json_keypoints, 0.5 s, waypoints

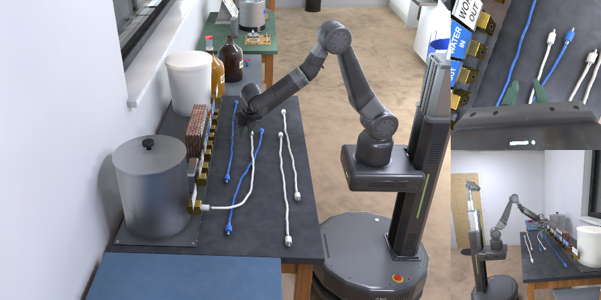R 607 -13 100, 15 -30 -94, -90 -43 0, 31. Base. Camera 562 1604 1020, 7 -85 -53, -100 -6 -3
{"arm": {"points": [589.1, 23.7, 212.8, 630.0, -1.7, 99.9, 583.8, -24.0, 99.9]}, "base": [0.0, 0.0, 0.000]}

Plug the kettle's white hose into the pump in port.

{"arm": {"points": [576.2, -83.8, 189.1, 607.9, -120.2, 76.4, 557.3, -128.6, 76.5]}, "base": [-0.1, -0.1, 0.000]}
